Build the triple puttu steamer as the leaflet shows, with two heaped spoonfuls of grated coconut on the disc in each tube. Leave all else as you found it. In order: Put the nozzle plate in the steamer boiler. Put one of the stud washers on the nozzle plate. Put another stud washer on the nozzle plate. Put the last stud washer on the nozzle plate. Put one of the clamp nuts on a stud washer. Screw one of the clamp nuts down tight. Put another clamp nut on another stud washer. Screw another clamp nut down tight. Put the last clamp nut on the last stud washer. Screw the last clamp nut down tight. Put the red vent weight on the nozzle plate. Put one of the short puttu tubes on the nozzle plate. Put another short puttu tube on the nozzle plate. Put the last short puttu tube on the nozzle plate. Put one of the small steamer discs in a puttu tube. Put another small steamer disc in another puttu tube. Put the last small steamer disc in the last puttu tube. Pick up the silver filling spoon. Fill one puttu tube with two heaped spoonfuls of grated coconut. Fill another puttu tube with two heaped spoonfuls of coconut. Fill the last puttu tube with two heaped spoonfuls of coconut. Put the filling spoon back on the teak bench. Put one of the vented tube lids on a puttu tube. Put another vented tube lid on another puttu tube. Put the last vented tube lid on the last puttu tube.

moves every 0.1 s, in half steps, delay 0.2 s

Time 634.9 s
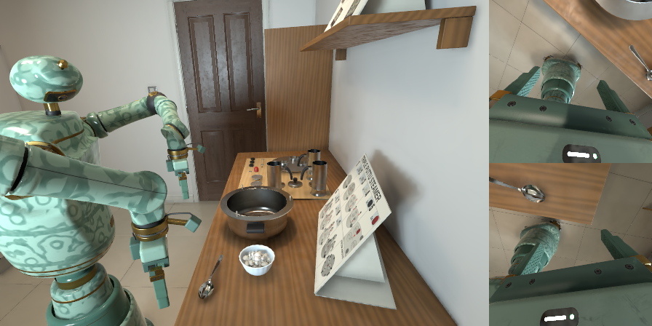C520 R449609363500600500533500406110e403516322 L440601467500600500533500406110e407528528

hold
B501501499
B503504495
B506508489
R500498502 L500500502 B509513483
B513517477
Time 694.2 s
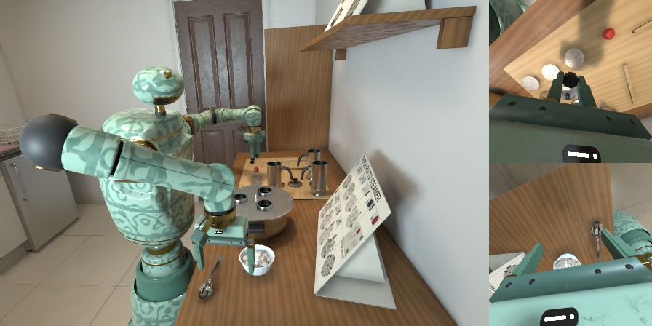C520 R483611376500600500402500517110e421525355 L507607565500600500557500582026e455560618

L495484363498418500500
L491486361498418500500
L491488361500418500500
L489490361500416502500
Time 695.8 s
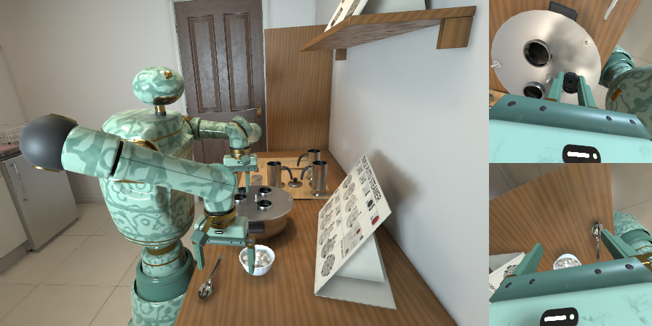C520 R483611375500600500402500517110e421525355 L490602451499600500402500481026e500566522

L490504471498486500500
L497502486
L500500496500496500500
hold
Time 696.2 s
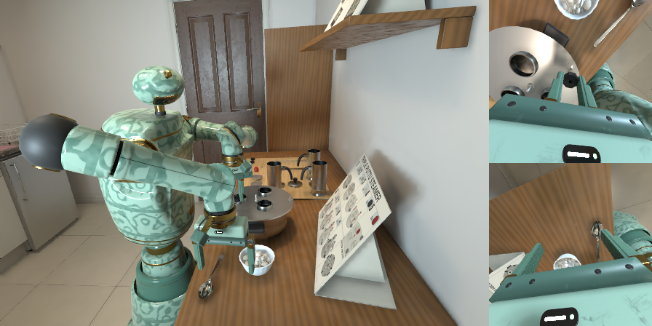C520 R483611376500600500401500517110e421525355 L488603445500600500404499472026e497566514

hold
hold
L500500500
hold
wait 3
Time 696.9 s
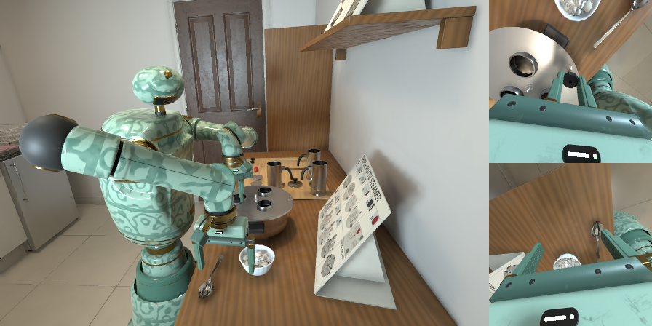C520 R483611375500600500401500517110e421525355 L488603445500600500404500470026e497566514

hold
L498498502
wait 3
L500512502
L498524504
L496528504
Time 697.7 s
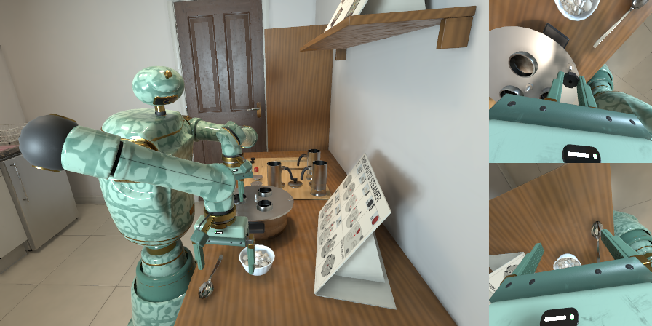C520 R483611375500600500401500517110e421525355 L488603445500600500404500470026e497566514

L498524502
L500522498
L502518496
L502514496
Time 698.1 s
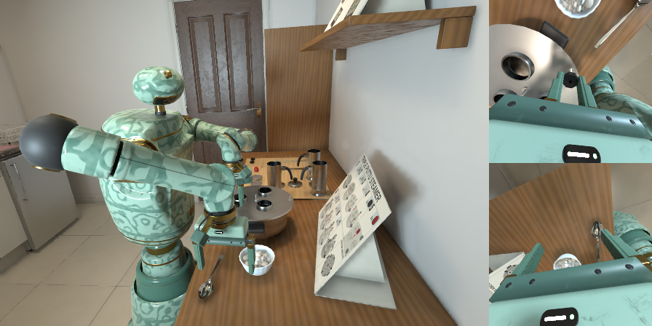C520 R483611376500600500401500517110e421525355 L488609445500600500404500470026e497570515

L500510500
L498506502
hold
hold
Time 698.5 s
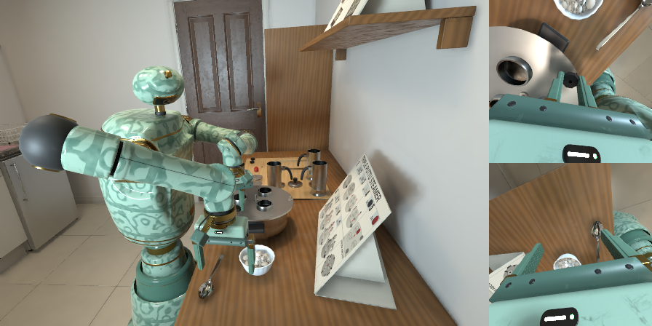C520 R483611375500600500402500517110e421525355 L488612445500600500404500471026e496572515

L498506502
L498512502500508500500
L500510502500548500500
L500502502500590500500
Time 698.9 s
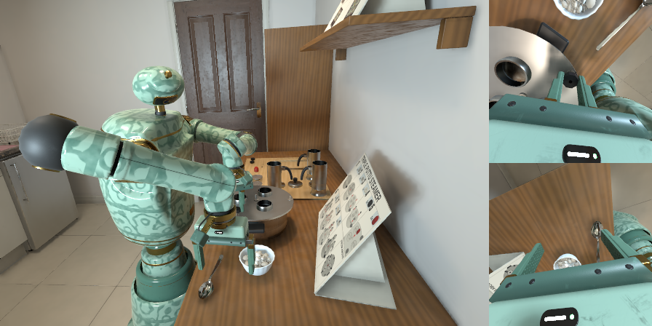C520 R483611375500600500402500517110e421525355 L488613445500600500404500473026e496573515

L500498502498610500500
L500500502498616498500
L500500502498616498500
L500500502498614498500e504476502
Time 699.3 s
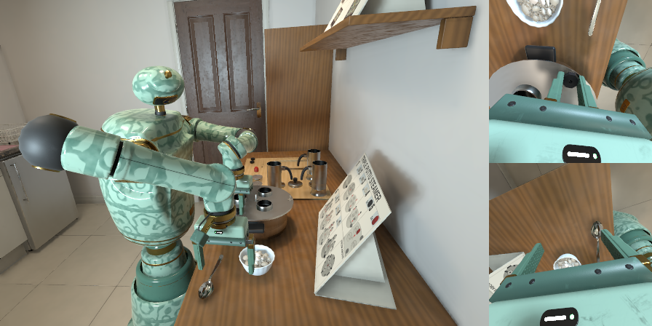C520 R483611375500600500401500517110e421525355 L488614445499600500416500554026e498567516

L500500502498614498500
L500500502498614498500
L500500502498616498500
L500500502498616500500
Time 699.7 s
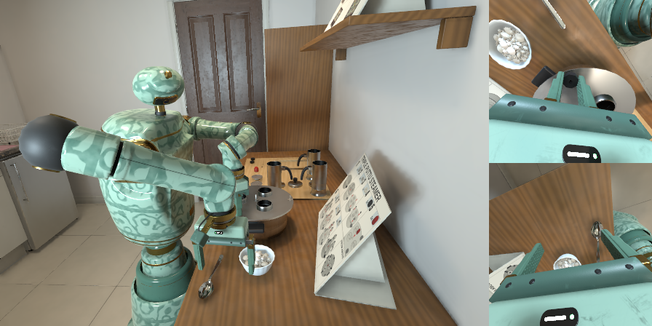C520 R483611375500600500402500517110e421525355 L488614445500600501483499599026e498561516

L500500502496618500500
L500500502496616500500e502482504
L500500502496616500500
L500500500498616500500
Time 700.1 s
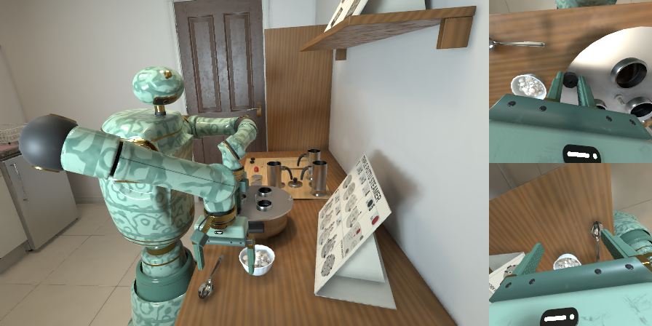C520 R483611375500600500402500517110e421525355 L488614445500600501563500578026e498555516

L500500500498616500500
L500500500498616500500
L500500500498614500500
L500500502498614500500e500490504
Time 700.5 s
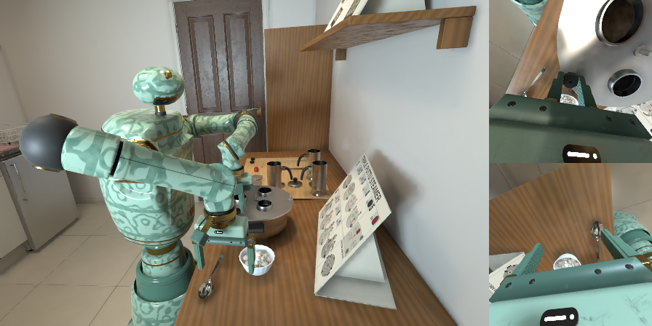C520 R483611376500600500401500517110e421525355 L488614445500600501600500504026e497550515

L500500502498616502500
L500500502498614502500
L498500500498614502500
L498500502498614500500
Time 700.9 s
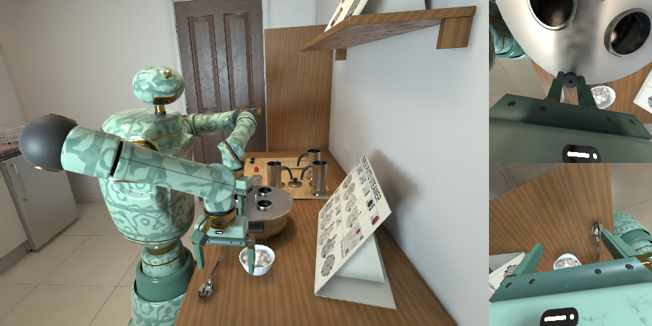C520 R483611375500600500402500517110e421525355 L488614445500600500576500435026e497547515

L498500502498616500500
L498500502498614502500
L500500500498614502500
L500500502498606500510
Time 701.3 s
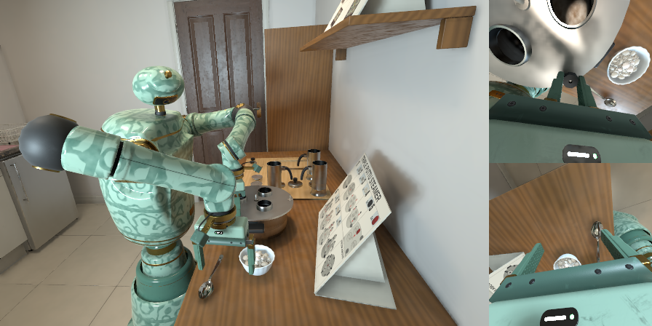C520 R483611375500600500402500517110e421525355 L488614445500600500492500400026e496543515

L500500502498568500500
hold
L498498500500504502500
hold
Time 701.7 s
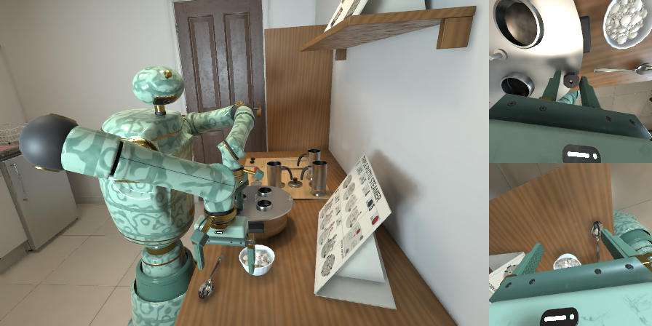C520 R483611376500600500401500517110e421525355 L488614445500600500453500412036e495542515

hold
hold
L500500500500450500500e504512502
L500500500500402500500
L500498500500382500500
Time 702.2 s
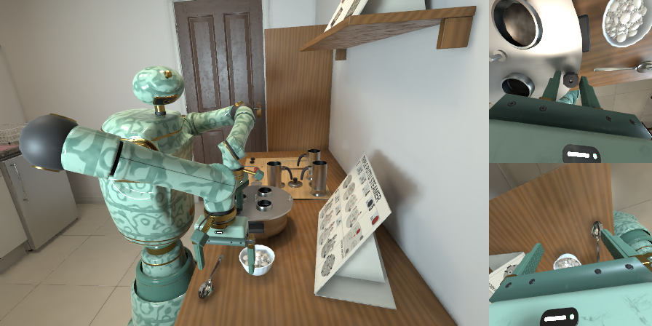C520 R483611376500600500401500517110e421525355 L488614445500600500456500410036e496543515

L498498500502382500500
L498498500502382500500
L498500500500382500500e506518506
L500500500500380500500
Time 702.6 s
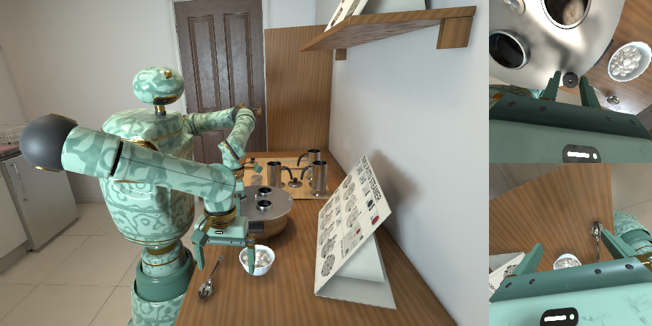C520 R483611376500600500402500517110e421525355 L488614445500600500538500408036e496545515

L500498502500382500500
L498498500500382500500
L500498500500382500500
L500500500500382500500e504524502
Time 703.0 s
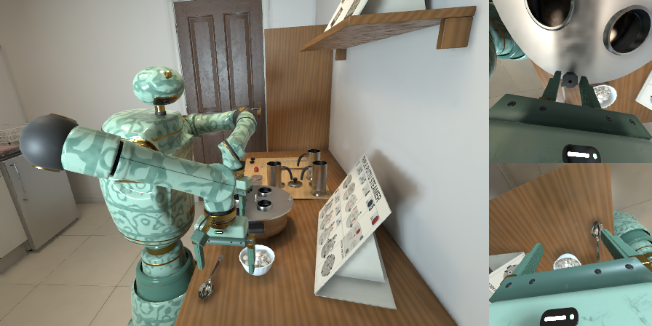C520 R483611375500600500401500517110e421525355 L488614445500600500598500480036e497548516

L500500500500382500500
L498498502502382502500
L498498502502382502500
L498500500500382500500
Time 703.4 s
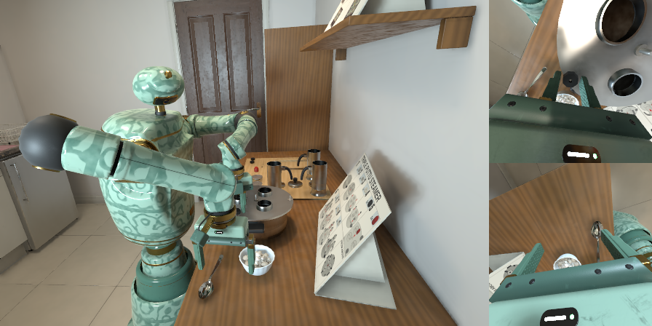C520 R483611375500600500401500517110e421525355 L488613445500600500578501562036e498553516

L500500500500382500500e502530500
L500498500502382500500
L498498500502382500500
L498500500500384500500
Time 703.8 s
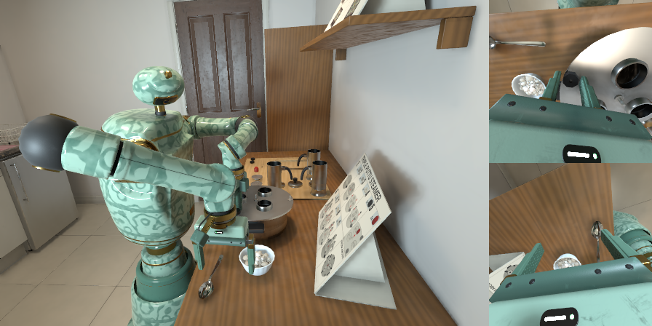C520 R483611376500600500402500517110e421525355 L488613445500600500502500600036e498558516

L498500500500384500500
L500498502502382500500e496534498
L498498500502382500500
L498500500500380500500
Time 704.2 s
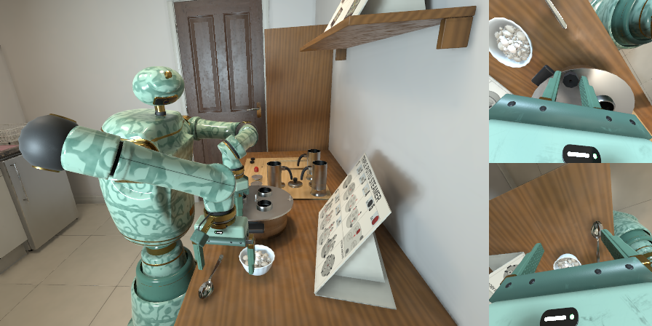C520 R483611376500600500402500517110e421525355 L488613445500600500433500574036e498564516

L498500500500382500500
L500498500500384502500
L500498500500390502500
L500500500500432500500
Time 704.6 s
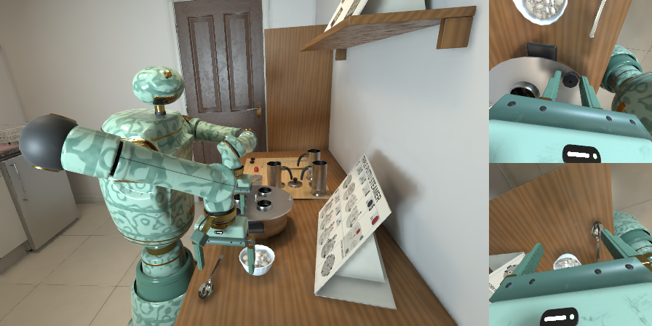C520 R483611376500600500401500517110e421525355 L487613445500600500401500485036e497571515

L498500502500474500500
hold
hold
L500500500500502500464
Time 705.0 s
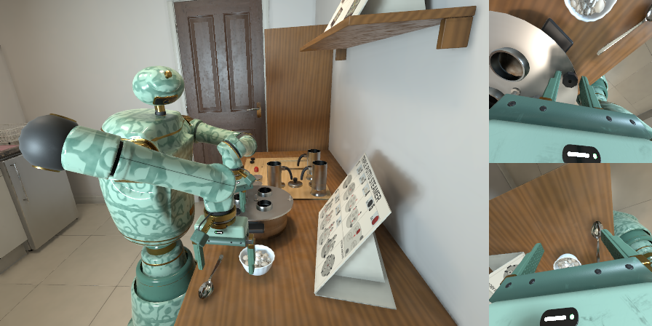C520 R483611375500600500401500517110e421525355 L487613445500600499410499455036e496573515

hold
hold
hold
L500498500500508500500
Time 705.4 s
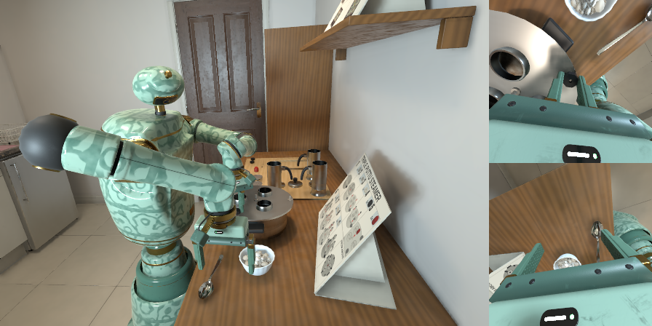C520 R483611376500600500401500517110e421525355 L488613445500600499410500456026e496573515

L500498500500548500500
L500500500500592498500
L500500500500614498500
L500500500500618498500
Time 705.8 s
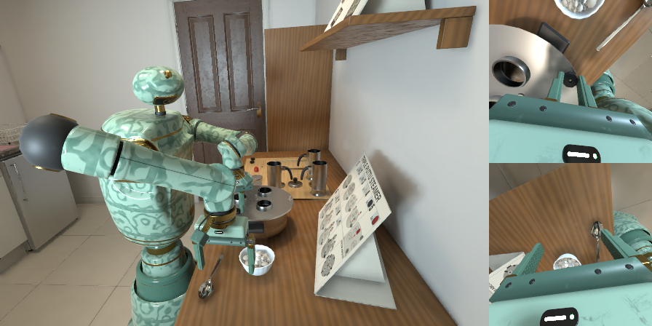C520 R483611376500600500401500517110e421525355 L487613445499600500400499500026e497570515

L500500500498616498500e506474504
L500500500498616498500
L500500500498620498500
L500500500498618498500
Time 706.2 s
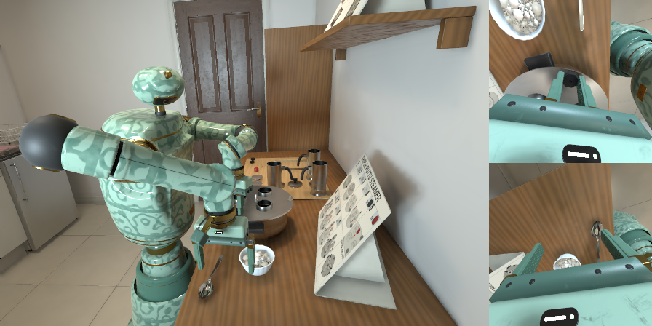C520 R483611375500600500402500517110e421525355 L487613445499600500427499569026e498564516

L500500500496618498500
L500500500496618500500e502482504
L500500500496618500500
L500500498496618500500
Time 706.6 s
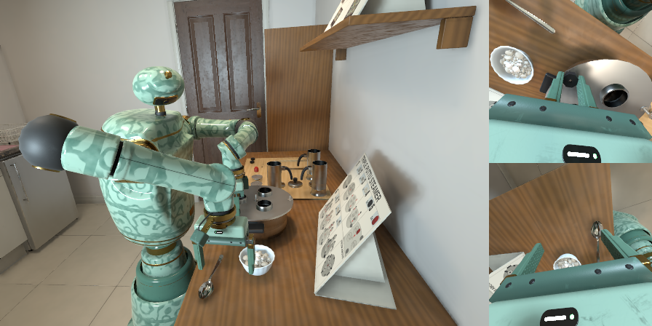C520 R483611375500600500402500517110e421525355 L487613445500600501516499599026e498557516

L500500498496618500500
L500500498496618500500
L500502498496618502500
L500502498498620502500
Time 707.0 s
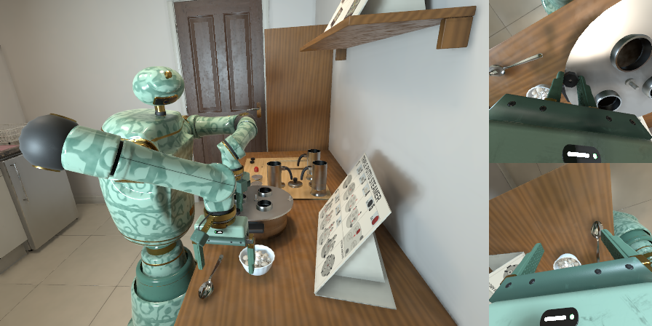C520 R483611376500600500401500517110e421525355 L487613445500600501580499561026e497552515

L500502498498618502500e500490504
L498502498498616502500
L498502498498618502500
L498502498498620502500
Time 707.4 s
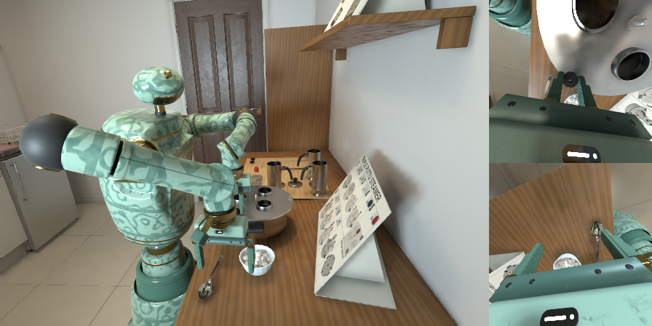C520 R483611376500600500401500517110e421525355 L488613445501600500595500468026e497548515

L498502498498620502500
L498502498498618502500
L498502500498618502500
L498502500498618502500
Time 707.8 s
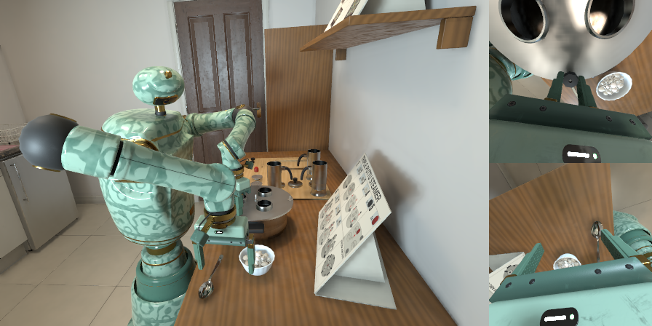C520 R483611376500600500402500517110e421525355 L488613445501600500546500411026e496544515

L498502500500618502500e500498502
L498502500500610502510
L498502500498570502500
hold
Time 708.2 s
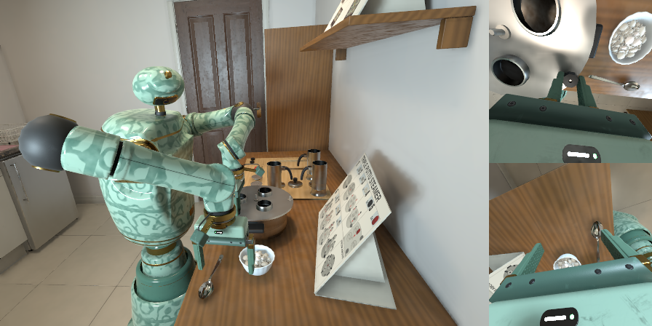C520 R483611375500600500402500517110e421525355 L488614445500600500463500407036e495542514

L498498500500504500500
hold
hold
hold
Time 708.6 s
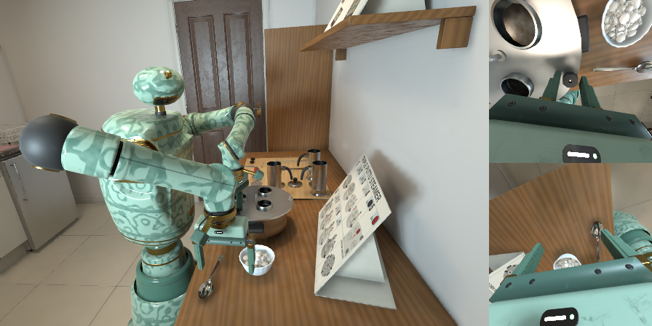C520 R483611375500600500402500517110e421525355 L488614445500600500453500412036e495542514

L498500502500450500500
L498500502500402500500
L500500500500382500500
L500500500500384502500
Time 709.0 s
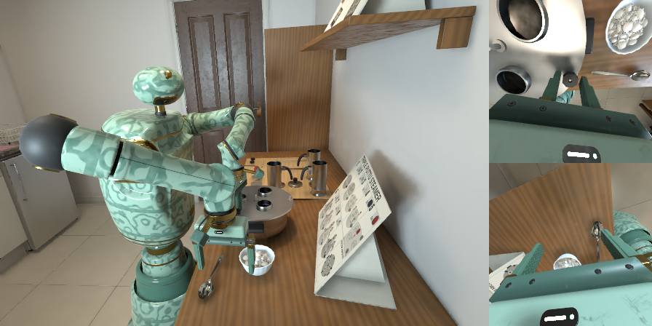C520 R483611375500600500401500517110e421525355 L487614445500600500496500400036e496543515

L500498500500382500500
L500498502502380500500e504518500
L498500502500382500500
L500500500500382500500
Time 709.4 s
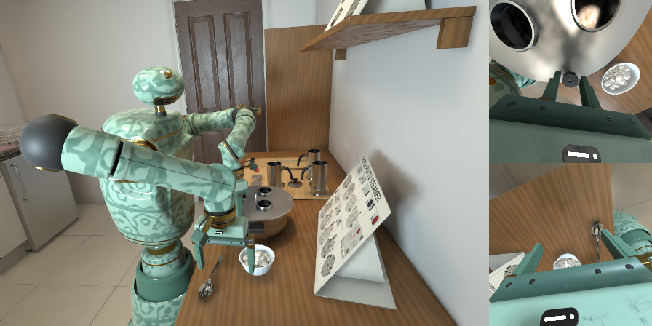C520 R483611375500600500401500517110e421525355 L487614445500600500574500433036e496546515

L500498500500382500500
L498498500500380500500
L498500500500380500500e504524502
L500500502500382502500
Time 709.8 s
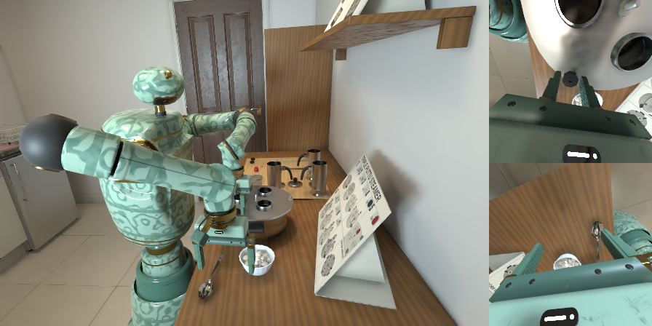C520 R483611375500600500401500517110e421525355 L488614445500600500600500503036e497549515

L500500502500382502500
L498500500502382500500
L498498500502382500500
L498498500502382500500
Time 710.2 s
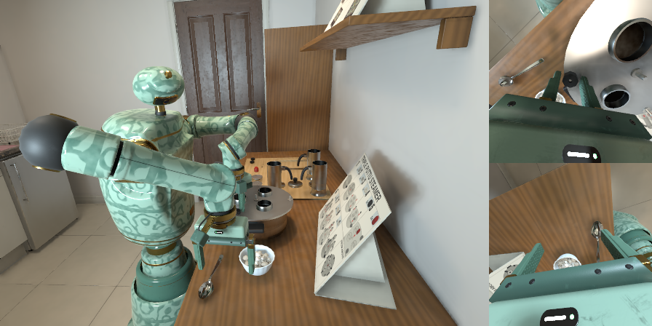C520 R483611376500600500401500517110e421525355 L487614445500600500554500584036e498554516

L500498500500382500500e502530502
L500500500500382500500
L500500500500382500500
L498500500502382500500
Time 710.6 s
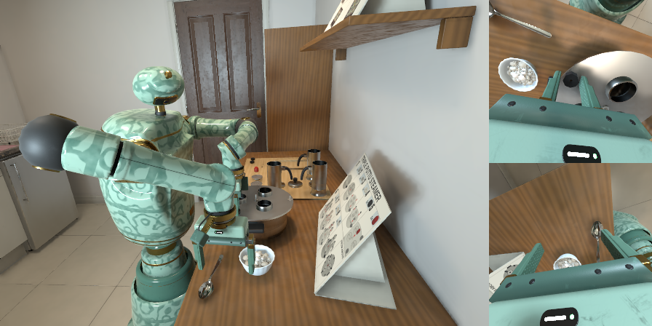C520 R483611376500600500402500517110e421525355 L488614445500600499470500595036e498560516

L498500502502382502500
L498498502500382502500
L500498502500382500500e496536498
L500500500502382500500
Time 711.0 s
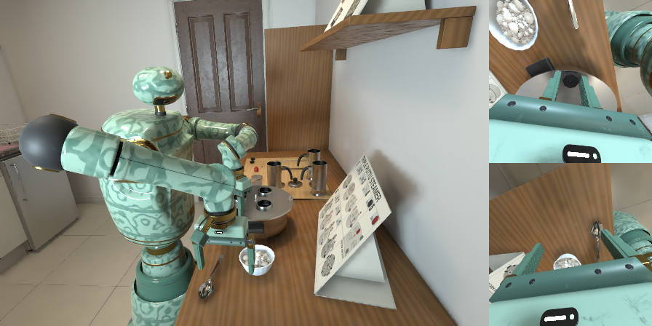C520 R483611375500600500401500517110e421525355 L488614445500600499407500538036e498565516

L498500500502382500500
L500498500500390500500
L500500500500430500500e492526497
hold
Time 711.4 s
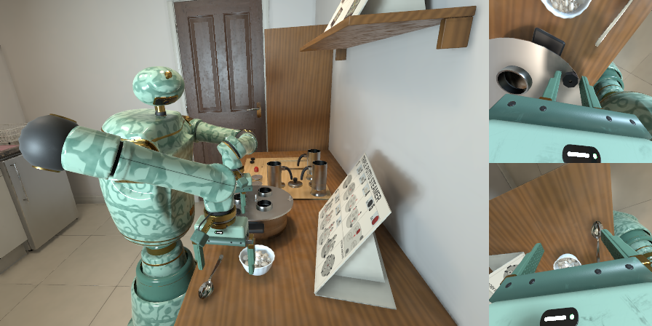C520 R483611375500600500402500517110e421525355 L488614445500600499409500459036e497572515

hold
L498498500500500500500
hold
hold
L500500502500502500464
